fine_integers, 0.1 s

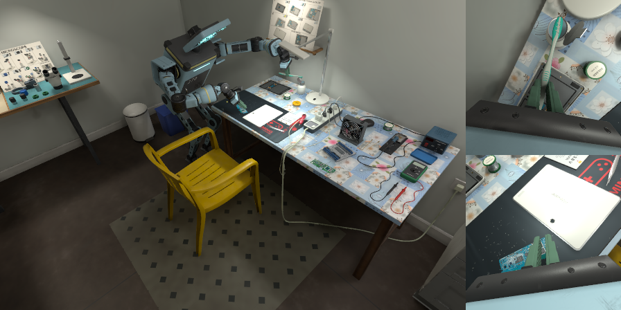R 591 -13 53, 46 46 -76, 71 -71 -1, 10. L 658 432 137, 9 28 -96, 17 -95 -26, 12. Base. Camera 1619 -1244 1035, -52 54 -66, 76 65 -6
59057,-1332,5304,-25108,-10355,-9282,954,65845,43201,13742,-28518,-2238,-1572,1240,0,0,0

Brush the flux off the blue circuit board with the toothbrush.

59068,-1341,5321,-25113,-10357,-9314,977,65691,43253,14266,-28509,-2245,-1561,5,-1,17,-1
